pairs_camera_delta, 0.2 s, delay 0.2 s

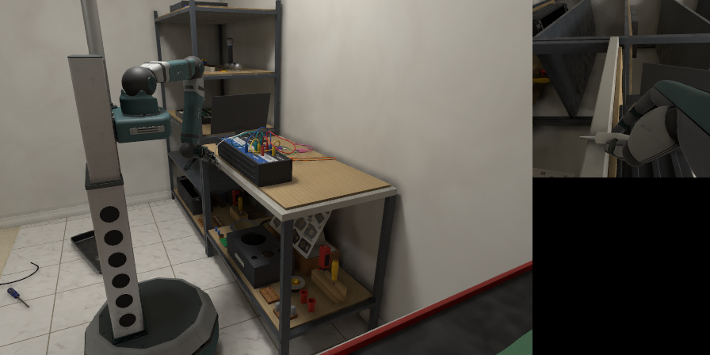R -257 -84 1783, 65 46 61, -27 -60 75, 0, tips 15 35 124, 16 58 125, 6 44 68. Base. Camera 1339, 0 -94 -35

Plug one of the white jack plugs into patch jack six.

position x=-15 y=-29 z=-18 rotation rx=-3.8 ry=-1.9 rz=+1.5 grip=-1 thumb thumb_x=+3 thumb_y=+22 thumb_z=-9 index index_x=+4 index_y=-22 index_z=-10 middle middle_x=+0 middle_y=+0 middle_z=-4 | base forward=+0 left=+0 turn_left=+0.0
